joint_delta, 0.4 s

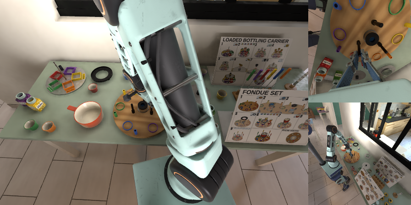R joints -35 27 -21 133 -14 19 87, 400 37 128, 13 -21 -97, 85 53 0, 11. Torso joints 406. Base. Camera -10 118 751, 55 -13 -83, -23 -97 0

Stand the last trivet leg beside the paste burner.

R502516502500502484502489
